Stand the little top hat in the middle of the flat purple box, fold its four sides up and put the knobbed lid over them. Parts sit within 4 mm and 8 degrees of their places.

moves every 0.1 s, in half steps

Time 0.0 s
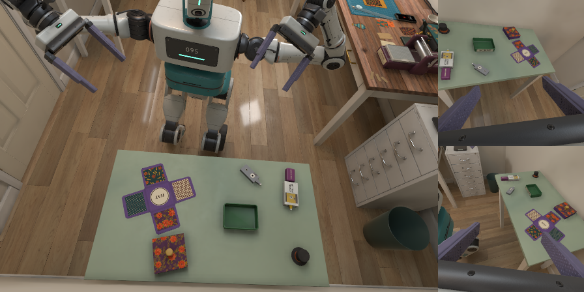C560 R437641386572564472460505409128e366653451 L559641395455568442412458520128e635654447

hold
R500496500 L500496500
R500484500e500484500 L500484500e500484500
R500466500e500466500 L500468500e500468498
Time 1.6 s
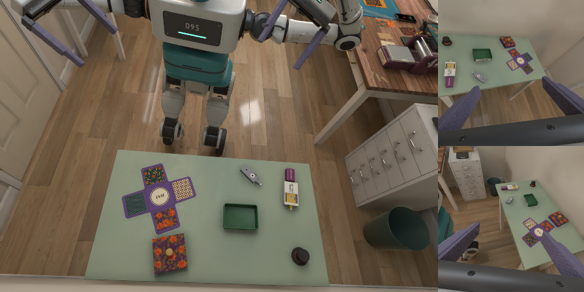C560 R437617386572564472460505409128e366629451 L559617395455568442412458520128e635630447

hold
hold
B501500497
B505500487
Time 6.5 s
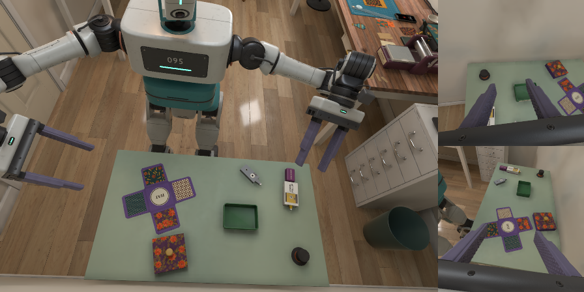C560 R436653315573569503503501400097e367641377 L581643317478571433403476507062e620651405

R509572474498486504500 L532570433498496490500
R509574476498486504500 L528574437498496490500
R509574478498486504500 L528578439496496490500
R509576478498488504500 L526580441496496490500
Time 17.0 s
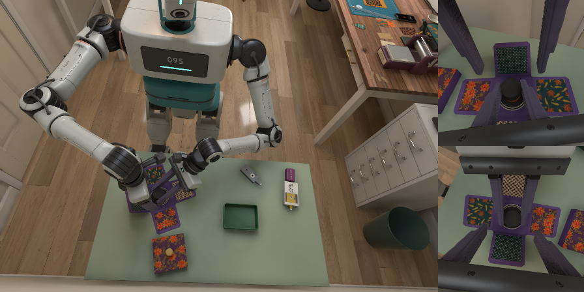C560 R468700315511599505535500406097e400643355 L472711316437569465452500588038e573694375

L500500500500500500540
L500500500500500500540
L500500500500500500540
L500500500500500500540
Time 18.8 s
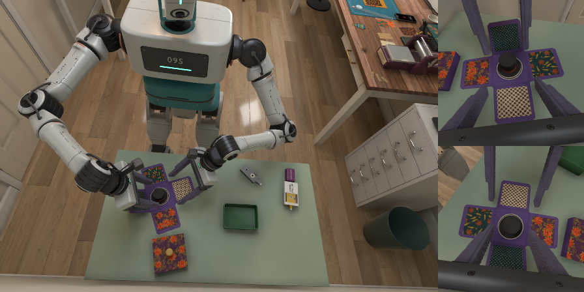C560 R470704316541590516536500407071e392652360 L489710323443579477463501593096e585687376

R510512504513500466492 L559520520508502486500e528490513
R512514504511500468500 L538522513504502490500
R514518506511500472495 L516520508502500494500
R518518507509500476500 L504512502
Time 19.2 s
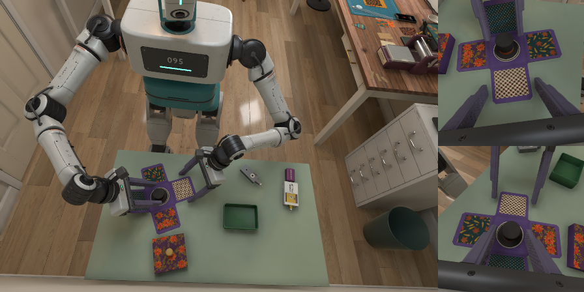C560 R473707317560576523536500407059e390661363 L496714326448583479464500593096e590686379

R520520507507500478500
R516516506505500482500 L500502500
R512514504506500488500
R506508502504500494500
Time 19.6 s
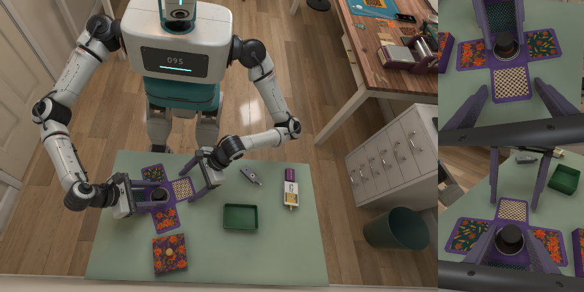C560 R476711318569567527536500407059e391667365 L496714326448583479463500593096e590686379

R502502502
hold
R500500500
hold
R500500500500500498476 L500502500500502500483
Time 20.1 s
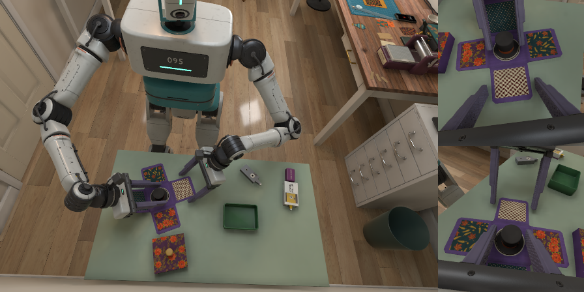C560 R476711318569567527536500407059e391667365 L496714326448583480464500593096e590686379

hold
R500502500500500500500
hold
R500500500
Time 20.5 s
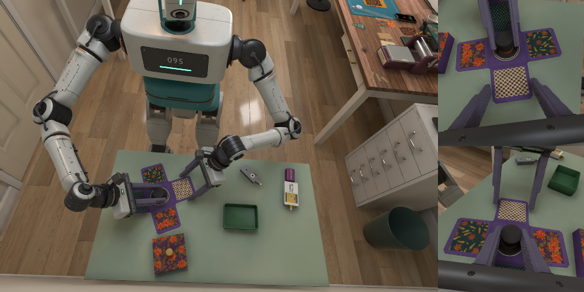C560 R476711319569567527536500407038e391667365 L496714326448583480464500593083e590686379

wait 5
R502500500
hold
L500500500500498498500
R502502500 L500500500502498496500
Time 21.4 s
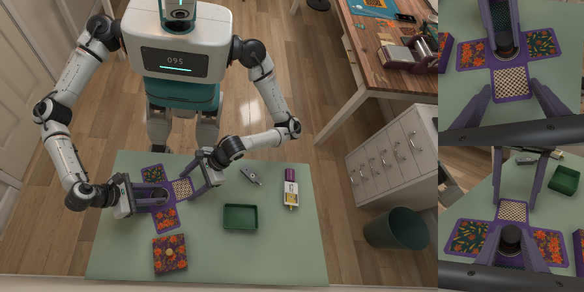C560 R477711319569567527536500407038e391667365 L496714326448583480464500593083e590686379

R502504500 L498496500506500488500
L496490500507500480500
L494486498509500474500
L494484498511500472500
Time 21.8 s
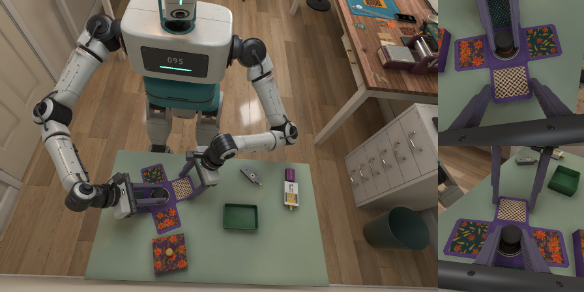C560 R477711319569567527536500407038e391667365 L496713326461591485463500593083e582683369

L492484498511500470500
L492484498511500472500e442458444
L490480496509500476500e457448451
L488478494505502482500e467446459
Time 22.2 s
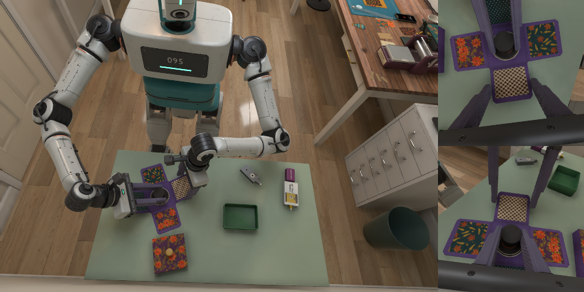C560 R477711318569567527536500407038e391667365 L495709326482598493463500593083e570674357

L484478494504502488500e475450469
R500504502 L482478493502500494500e479454475
L478478493500500496500e483456478
L476480491e486460482
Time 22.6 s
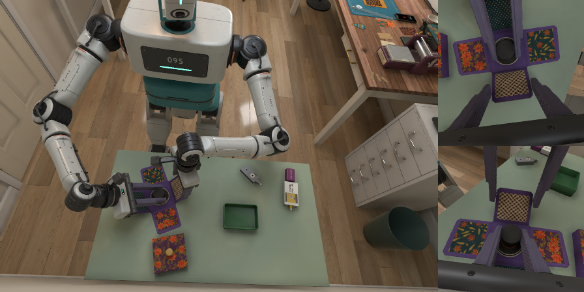C560 R477711319570567526536500407038e391667365 L491704324489599496463500593083e565663351

L474484491e486460484
L474486491e486462486
L472490489e484466488
L472494489e478478491
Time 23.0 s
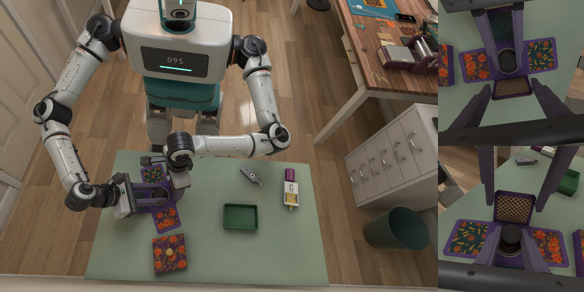C560 R477711319570567527536500407038e391667365 L485701322489599496463500593083e562655347

L474498489e476488493
L476500491500500502514e476496495
L484500494
L492500496
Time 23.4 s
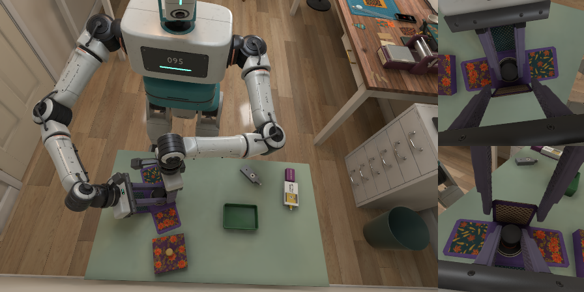C560 R477711319570567527536500407038e391668365 L481700320489599496463500593083e557653346

R500502500
L500500500500500500500
hold
R500500500500500500540
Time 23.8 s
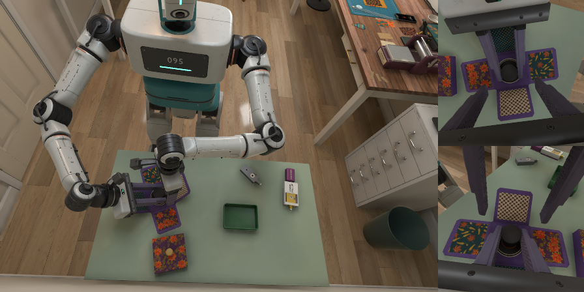C560 R477711319570567527536500407038e391668365 L480700320489599496463500593097e557653346

R500500500500500500540
R500500500500500500540
R500500500500500500540
R500500500500500500532
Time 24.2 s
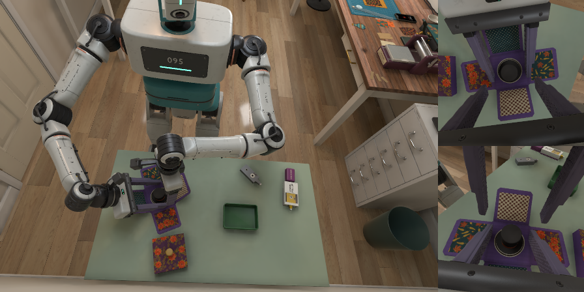C560 R477711319570567527536500407078e391668365 L480700320489599496463500593097e557653346

hold
hold
hold
hold
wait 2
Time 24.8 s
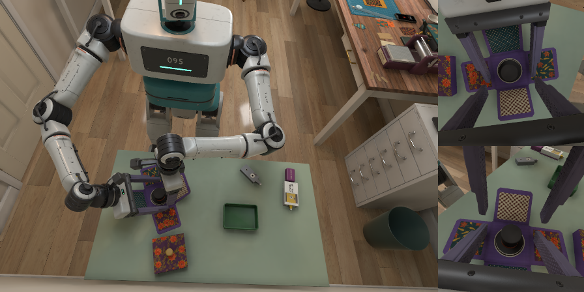C560 R477711319570567527536500407097e391668365 L480700320489599496463500593097e557653346

hold
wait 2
R500498500 L502502502498500506500
R500494500 L506504502494500512500
R502488500 L514508504493500520500
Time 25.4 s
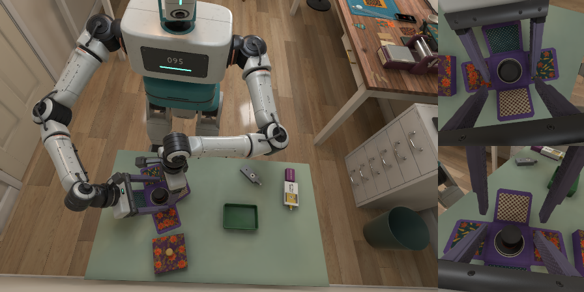C560 R477710319570567527536500407097e391667365 L481701320483598493463500593097e560655347

R502486500500504502500 L520508507489498528500
R500488496500512502500 L524508509487498532500
R500490494500522502500 L524508509487500534500
R500494492500530504500 L524508509487500536500
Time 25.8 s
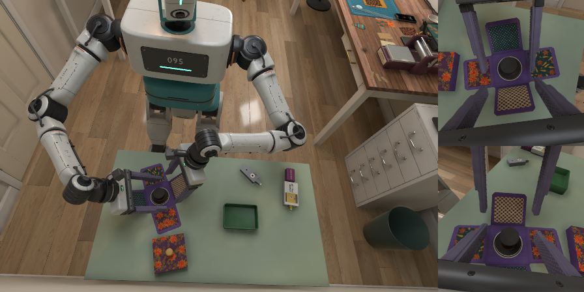C560 R477707318571568518524501403097e388667367 L486703322459590483462500593097e579663356

R502496490500534504500 L524508511487500536500
R502496488500536504500 L524506511487500534500
R500496488500538504500 L524506509487498532500
R498496488500538506500 L522504509489500530500
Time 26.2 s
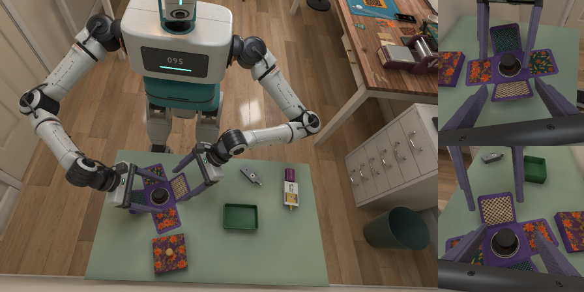C560 R477707315571571498496501400097e380666372 L492704325438574474462500592097e598669373

R498496490500536506500 L518502507491500524483
R500496486500536504500 L510502504494500514500
R502498484500538504500 L504502502498500506500
R505500480502538506500
